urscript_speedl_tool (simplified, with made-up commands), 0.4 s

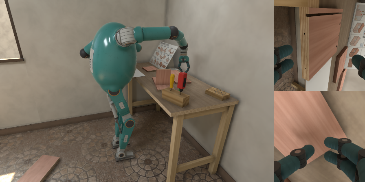R 436 465 1485, 12 99 -6, 92 -13 -37, 13, tips 0 -16 145, 12 15 146, -12 14 146. L -207 515 1950, 83 52 22, 49 -86 17, 86, tips 0 57 146, 12 -46 147, -12 -46 147. Base. Camera 1325, 0 41 91, 100 -1 0

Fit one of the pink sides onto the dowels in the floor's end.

right: speedl(in_tool([0.000, 0.000, 0.000, 0.00, 0.00, 0.00]), a=5)
right: rq_move(227)
right: set_thumb([0.000, 0.000, 0.000])
right: set_index([0.000, 0.000, 0.000])
right: set_middle([0.000, 0.000, 0.000])
left: speedl(in_tool([-0.006, -0.048, 0.007, -0.70, 0.10, 0.02]), a=5)
left: rq_move(136)
left: set_thumb([0.000, -0.030, -0.002])
left: set_index([0.000, 0.017, 0.000])
left: set_middle([0.000, 0.017, 0.000])
set_base([0.000, 0.000, 0.000])
